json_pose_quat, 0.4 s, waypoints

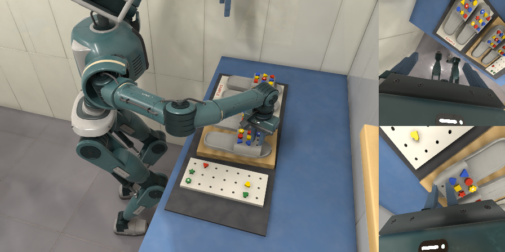R 537 -324 116, 0 0 -100, -75 66 0, 19. L 485 168 383, 0 0 -100, 0 -100 0, 110. Base. Camera 242 -1096 971, 5 71 -70, 100 -9 -1
{"right": {"position": [0.537, -0.324, 0.116], "rotation": [0.001, 0.413, -0.911, -0.001], "gripper": 0.019}, "left": {"position": [0.485, 0.168, 0.383], "rotation": [0.001, 1.000, 0.001, 0.000], "gripper": 0.110}, "base": [0.000, 0.000, 0.000]}

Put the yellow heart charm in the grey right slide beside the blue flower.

{"right": {"position": [0.498, -0.418, 0.090], "rotation": [0.001, 0.629, -0.777, -0.001], "gripper": 0.024}}
